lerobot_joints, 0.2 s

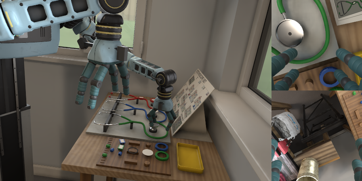R joints 81 17 -67 75 -104 107 144, 535 -68 334, 0 0 -100, 0 100 0, 112, tips 19 -66 131, 19 66 131, -19 66 131, -19 -66 131. L joints 31 45 -36 76 -132 86 22, 497 385 70, 0 8 -100, 99 14 1, 56, tips 19 36 131, 19 -36 131, -19 -36 131, -19 36 131. Torso joints 846. Base. Camera 868 -474 522, -49 81 -31, 83 54 9
{"right_j1.pos": 81.2, "right_j2.pos": 16.8, "right_j3.pos": -66.8, "right_j4.pos": 74.9, "right_j5.pos": -104.2, "right_j6.pos": 107.4, "right_j7.pos": 144.2, "right_grip.pos": 100, "right_thumb_x.pos": 18.6, "right_thumb_y.pos": -65.8, "right_thumb_z.pos": 131.2, "right_index_x.pos": 18.6, "right_index_y.pos": 65.7, "right_index_z.pos": 131.2, "right_middle_x.pos": -18.6, "right_middle_y.pos": 65.7, "right_middle_z.pos": 131.2, "right_ring_x.pos": -18.6, "right_ring_y.pos": -65.7, "right_ring_z.pos": 131.2, "left_j1.pos": 31.2, "left_j2.pos": 44.6, "left_j3.pos": -36.5, "left_j4.pos": 75.6, "left_j5.pos": -131.7, "left_j6.pos": 85.6, "left_j7.pos": 22.1, "left_grip.pos": 50, "left_thumb_x.pos": 19.0, "left_thumb_y.pos": 36.1, "left_thumb_z.pos": 130.9, "left_index_x.pos": 18.6, "left_index_y.pos": -36.4, "left_index_z.pos": 130.7, "left_middle_x.pos": -18.6, "left_middle_y.pos": -36.5, "left_middle_z.pos": 130.8, "left_ring_x.pos": -18.6, "left_ring_y.pos": 36.2, "left_ring_z.pos": 131.1, "t1.pos": 845.7, "forward.pos": 0.0, "left.pos": 0.0, "turn_left.pos": 0.0}

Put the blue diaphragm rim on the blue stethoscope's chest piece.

{"right_j1.pos": 81.2, "right_j2.pos": 16.8, "right_j3.pos": -66.8, "right_j4.pos": 74.9, "right_j5.pos": -104.1, "right_j6.pos": 107.4, "right_j7.pos": 144.2, "right_grip.pos": 100, "right_thumb_x.pos": 18.6, "right_thumb_y.pos": -65.8, "right_thumb_z.pos": 131.2, "right_index_x.pos": 18.6, "right_index_y.pos": 65.7, "right_index_z.pos": 131.2, "right_middle_x.pos": -18.6, "right_middle_y.pos": 65.7, "right_middle_z.pos": 131.2, "right_ring_x.pos": -18.6, "right_ring_y.pos": -65.7, "right_ring_z.pos": 131.2, "left_j1.pos": 35.1, "left_j2.pos": 37.1, "left_j3.pos": -36.4, "left_j4.pos": 67.8, "left_j5.pos": -134.0, "left_j6.pos": 84.9, "left_j7.pos": 31.9, "left_grip.pos": 51, "left_thumb_x.pos": 19.0, "left_thumb_y.pos": 35.5, "left_thumb_z.pos": 130.9, "left_index_x.pos": 18.6, "left_index_y.pos": -36.6, "left_index_z.pos": 130.7, "left_middle_x.pos": -18.6, "left_middle_y.pos": -36.3, "left_middle_z.pos": 131.2, "left_ring_x.pos": -18.6, "left_ring_y.pos": 36.5, "left_ring_z.pos": 131.1, "t1.pos": 845.7, "forward.pos": 0.0, "left.pos": -0.1, "turn_left.pos": 0.0}
